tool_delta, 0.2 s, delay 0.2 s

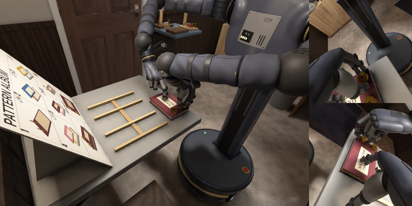R 31 415 625, 1 100 -5, 54 -5 -84, 96, tips 15 -12 123, 24 106 124, 6 107 125, -10 41 66, -21 39 60. L 138 408 523, 0 100 -1, -76 -1 -65, 26, tips 15 -25 124, 24 -66 125, 6 -65 125, -10 -43 56, -22 -42 51. Base. Camera 451, 2 61 79, 100 -4 0

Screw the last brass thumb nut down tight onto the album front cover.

R502496513506502500492t500501501i500499500m499491503r500500500l500500499 L500502500500500396506t500502500i500496500m500495500r500502508l501502506 B500500500
